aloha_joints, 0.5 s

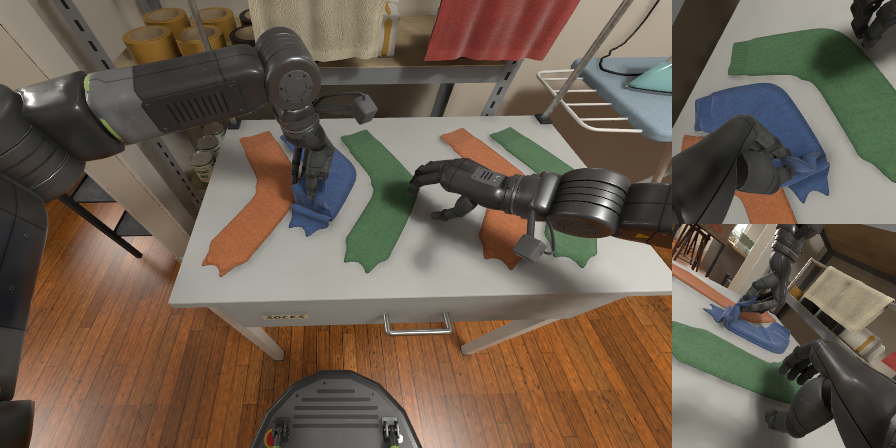R joints 132 69 -141 124 -117 3 -154, 474 -173 863, 29 35 -89, 58 68 45, 47, tips 15 16 125, 21 78 125, 4 78 125, -12 78 122, -28 80 110. L joints 104 23 -89 92 88 -85 47, 492 42 873, -42 17 -89, -82 34 46, 0, tips 15 -41 124, 22 -52 126, 3 -49 124, -12 -47 121, -28 -49 109. Torso joints 182. Base. Head 0 46. Camera 154 -1 1253, 57 0 -82, 0 -100 0
[1.824, 0.406, -1.560, 1.606, 1.530, -1.490, 0.821, 0.00, 0.015, -0.041, 0.124, 0.022, -0.052, 0.126, 0.003, -0.049, 0.124, -0.012, -0.047, 0.121, -0.028, -0.049, 0.109, 2.299, 1.197, -2.460, 2.171, -2.042, 0.055, -2.694, 0.49, 0.015, 0.016, 0.125, 0.021, 0.078, 0.125, 0.004, 0.078, 0.125, -0.012, 0.078, 0.122, -0.028, 0.080, 0.110, 0.182, 0.000, 0.000, 0.000, -0.001, 0.797]

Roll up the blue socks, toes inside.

[1.829, 0.578, -1.582, 1.970, 1.243, -1.320, 1.058, 0.00, 0.020, -0.076, 0.105, 0.019, -0.029, 0.115, 0.005, -0.040, 0.120, -0.012, -0.047, 0.121, -0.027, -0.049, 0.109, 2.303, 1.196, -2.464, 2.171, -2.041, 0.054, -2.695, 0.49, 0.015, 0.015, 0.124, 0.021, 0.079, 0.125, 0.004, 0.078, 0.125, -0.012, 0.078, 0.121, -0.028, 0.080, 0.110, 0.182, 0.000, 0.000, 0.000, -0.001, 0.797]
